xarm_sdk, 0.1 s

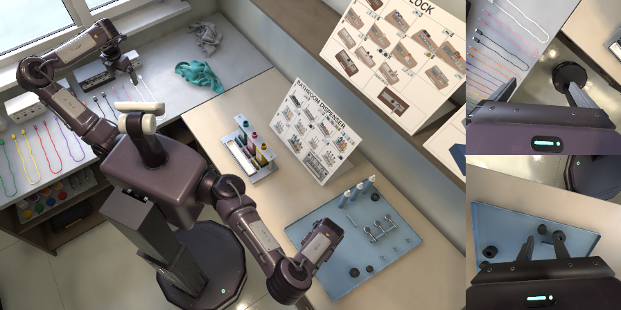R 142 -531 851, 0 0 -100, 23 97 0, 38. L 397 442 1179, 0 0 -100, 0 -100 0, 110. Base. Camera -271 -475 2190, 44 28 -86, 44 -89 -6
right.set_servo_cartesian([141.7, -530.9, 850.6, 179.8, 0.0, 166.5])
right.set_gripper_position(296)
left.set_servo_cartesian([397.4, 442.0, 1179.4, 179.9, 0.1, 0.0])
left.set_gripper_position(850)
base.move(0.0, 0.0, 0.0)

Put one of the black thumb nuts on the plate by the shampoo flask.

right.set_servo_cartesian([140.5, -534.1, 838.3, 179.8, -0.1, 167.4])
left.set_servo_cartesian([398.2, 442.0, 1179.6, 179.8, 0.1, 0.0])
base.move(0.0, -0.1, 0.0)
